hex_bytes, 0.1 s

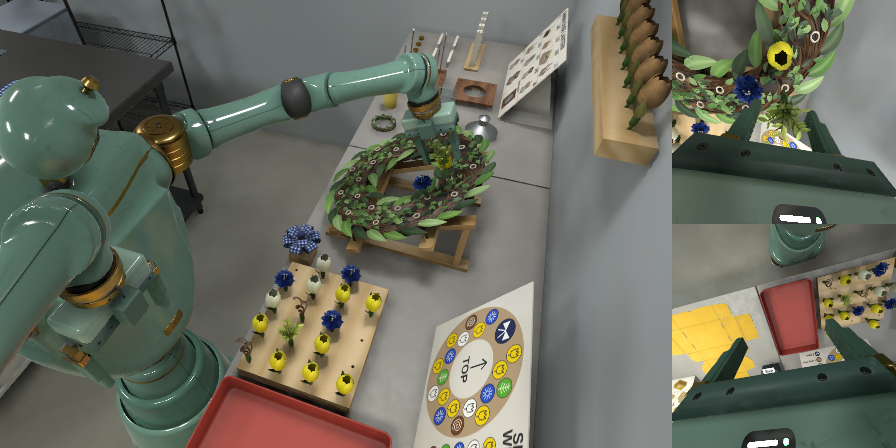R -272 539 285, 0 100 0, 35 0 94, 110. L 234 670 806, 38 92 -14, 86 -40 -31, 62. Base. Camera 971, -1 75 67, 100 1 0

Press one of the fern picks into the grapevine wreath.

8008008008008008000008037FE80E8008008007AA800800800
